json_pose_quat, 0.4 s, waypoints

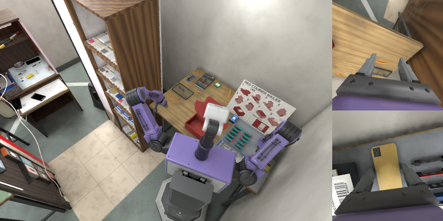R 343 -440 166, -12 -28 -95, -92 40 0, 78. L 485 392 264, 37 -6 -93, 18 98 0, 62. Base. Camera -334 40 1442, 54 21 -82, 37 -93 0
{"right": {"position": [0.343, -0.440, 0.166], "rotation": [0.131, 0.541, -0.826, 0.086], "gripper": 0.078}, "left": {"position": [0.485, 0.392, 0.264], "rotation": [0.190, 0.087, 0.978, -0.015], "gripper": 0.062}, "base": [0.000, 0.000, 0.000]}

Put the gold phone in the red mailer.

{"right": {"position": [0.343, -0.440, 0.158], "rotation": [0.128, 0.540, -0.827, 0.088]}, "left": {"position": [0.484, 0.392, 0.265]}}
